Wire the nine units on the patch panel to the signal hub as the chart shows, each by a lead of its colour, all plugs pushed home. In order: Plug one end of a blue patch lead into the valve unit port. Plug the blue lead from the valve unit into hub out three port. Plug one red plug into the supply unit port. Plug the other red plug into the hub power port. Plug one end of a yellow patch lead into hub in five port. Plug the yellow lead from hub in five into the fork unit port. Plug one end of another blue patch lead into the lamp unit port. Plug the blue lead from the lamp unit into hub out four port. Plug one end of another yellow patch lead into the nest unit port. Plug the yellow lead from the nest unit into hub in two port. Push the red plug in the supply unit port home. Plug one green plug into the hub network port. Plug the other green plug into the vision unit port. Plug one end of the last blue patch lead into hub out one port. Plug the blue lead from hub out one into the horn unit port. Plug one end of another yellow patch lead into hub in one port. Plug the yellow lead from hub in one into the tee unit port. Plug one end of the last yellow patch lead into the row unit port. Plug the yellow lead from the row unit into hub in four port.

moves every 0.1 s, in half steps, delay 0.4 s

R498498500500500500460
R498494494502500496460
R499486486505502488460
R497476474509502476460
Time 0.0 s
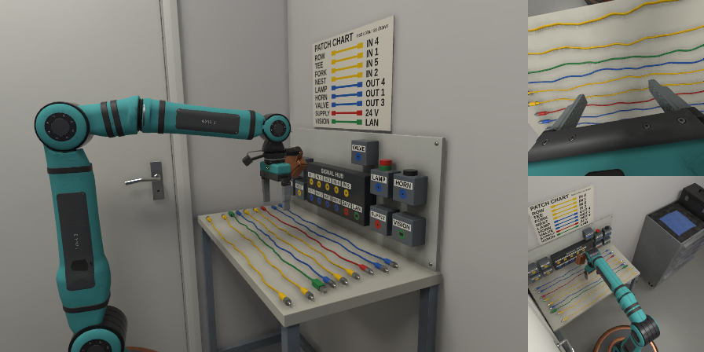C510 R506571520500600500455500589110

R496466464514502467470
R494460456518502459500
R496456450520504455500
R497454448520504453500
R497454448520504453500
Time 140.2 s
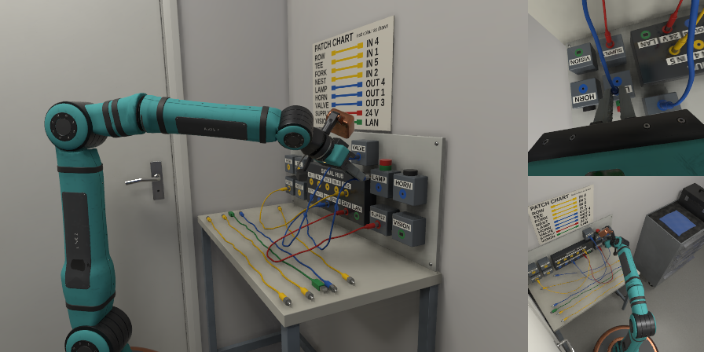C510 R561545486575559530463500593012

hold
hold
hold
hold
hold
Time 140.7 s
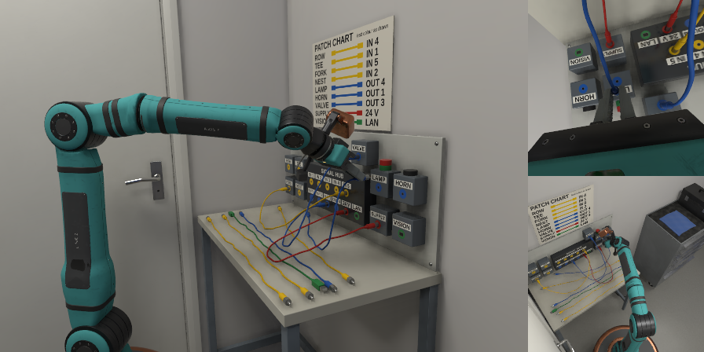C510 R561545486575559530463500593012

hold
hold
hold
hold
hold
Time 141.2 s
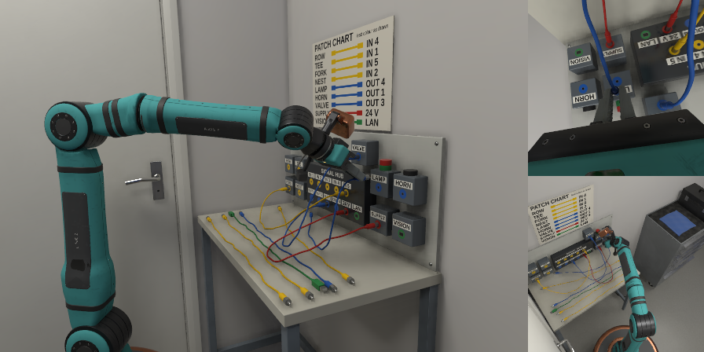C510 R561545486575559530463500593012

hold
hold
hold
hold
hold
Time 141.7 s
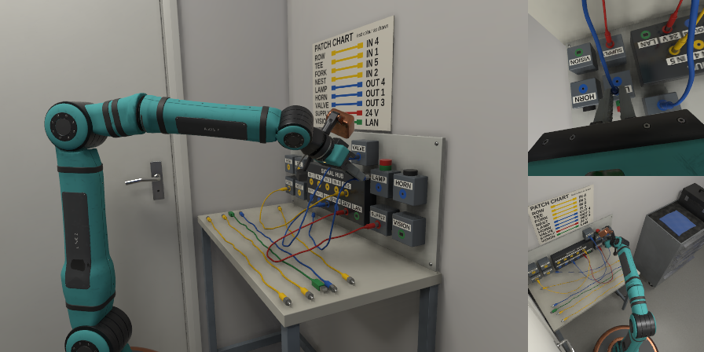C510 R561545486575559530463500593012

hold
hold
hold
hold
hold
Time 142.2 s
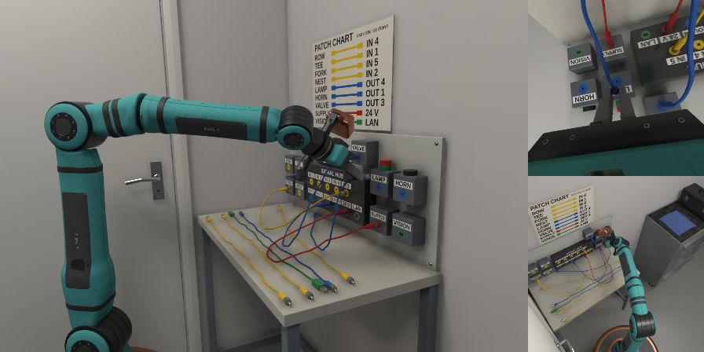C510 R561545486575559530463500593012

hold
hold
hold
hold
hold
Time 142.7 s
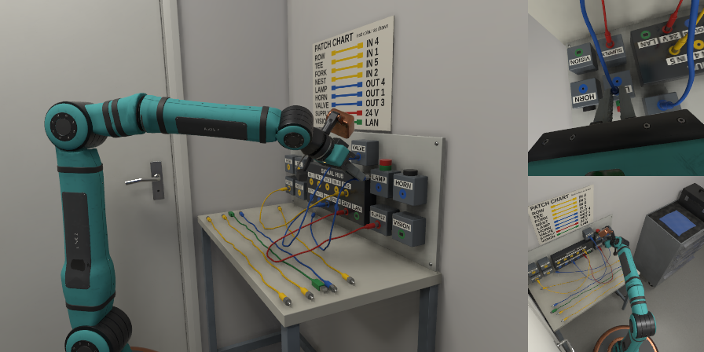C510 R561545486575559530463500593012

hold
hold
R504516502500500502500
R512534507
R520546509500500504500
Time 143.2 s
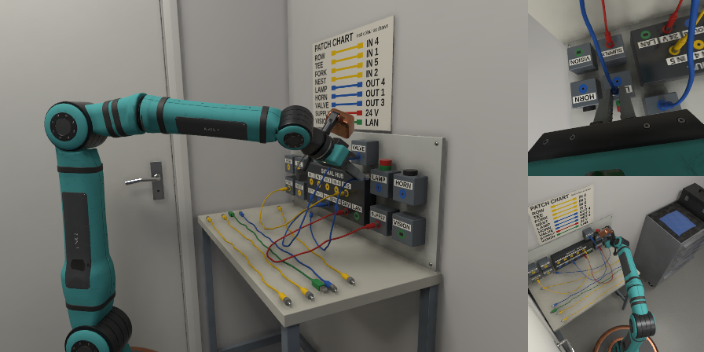C510 R561545486575559530463500593012

R523544511
R523530511
R523516511
R521506511
R519500511
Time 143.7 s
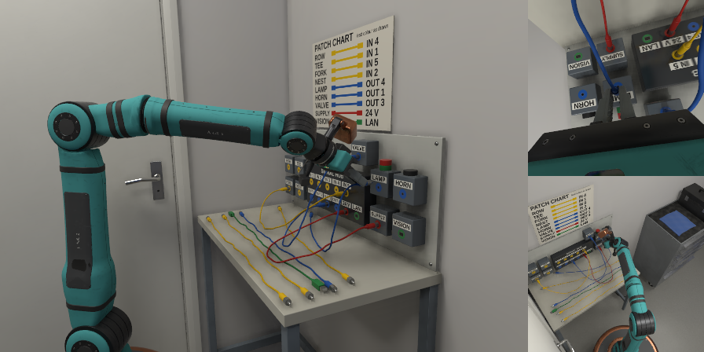C510 R563550487574561529463500593012

R518498509
R518496509
R518496509
R518496509
R516496509
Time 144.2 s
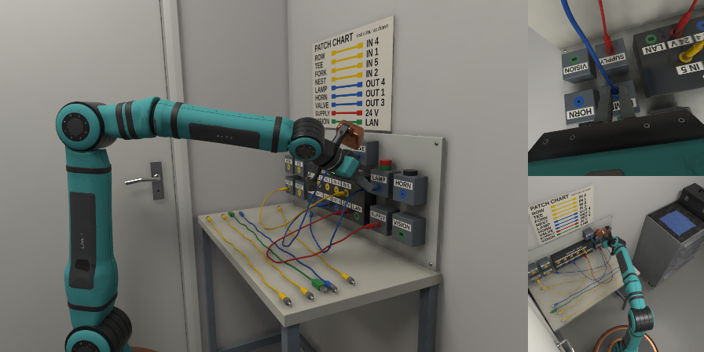C510 R568553488574561529463499593012

hold
hold
R510498504500500496500
hold
hold
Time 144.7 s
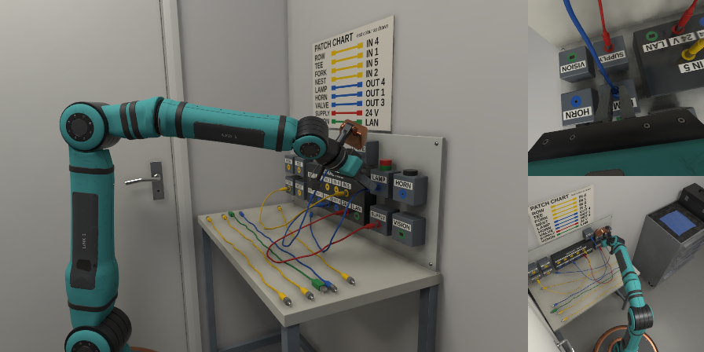C510 R569553489573562529463499593012

R504498502
R500498500
R496498500
R494498498
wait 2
R494496500
hold
